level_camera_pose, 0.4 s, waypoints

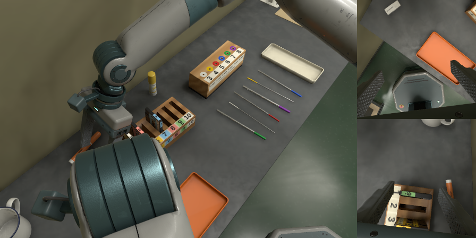R -196 632 335, -29 91 -29, -70 0 72, 84. L -38 472 84, 0 100 0, -7 0 100, 128. Camera 754, 1 82 57, 100 -1 0
R451658334471591471430500572084 L491618271500600500493500600128

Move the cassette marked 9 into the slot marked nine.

R451668334470591471430500571084 L490618271500600500493500600128
